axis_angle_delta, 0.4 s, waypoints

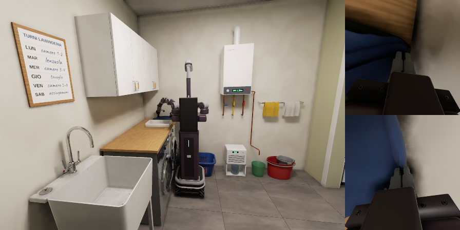R 581 367 937, 58 61 -54, 74 -12 66, 7. L 603 581 938, 43 24 -87, 90 -7 42, 6. Base. Camera -2005 -107 1484, 97 16 -19, 16 -99 -3

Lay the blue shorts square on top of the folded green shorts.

right position: 0.5 0.0 0.0; rotation: -0.78 0.62 -0.01 0.6; gripper: 2.2
left position: 0.5 0.0 -0.4; rotation: -0.47 0.86 -0.20 0.2; gripper: 2.1
base: 0.0 0.0 0.0
